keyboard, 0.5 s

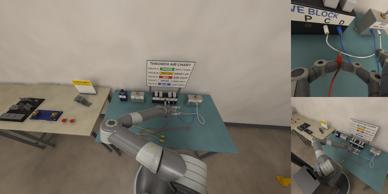R 257 841 564, 54 67 51, 84 -39 -38, 5, tips 0 -16 159, 30 94 177, 0 12 162, -30 96 176. Base. Head 6 49. Camera 916, 0 75 66, 100 0 0

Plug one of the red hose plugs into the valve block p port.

> a42 f10 w42 k2 q17 l4 x5
